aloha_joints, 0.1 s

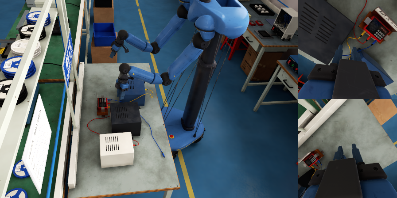R joints -15 32 95 -16 -109 36, 639 -130 269, 34 -19 -92, -49 -87 0, 30. L joints 2 26 90 -10 -108 19, 602 272 185, 13 17 -98, 43 -90 -10, 30. Torso joints 722. Base. Camera 690 1509 1352, -17 -71 -69, -98 15 9
[0.039, 0.455, 1.575, -0.170, -1.889, 0.333, 0.32, -0.258, 0.552, 1.654, -0.287, -1.896, 0.632, 0.32, 0.722, 0.000, 0.000, 0.000]

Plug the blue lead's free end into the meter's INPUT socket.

[0.134, 0.404, 1.693, -0.215, -1.940, 0.402, 0.32, -0.259, 0.552, 1.654, -0.288, -1.897, 0.632, 0.32, 0.722, 0.000, 0.000, 0.000]
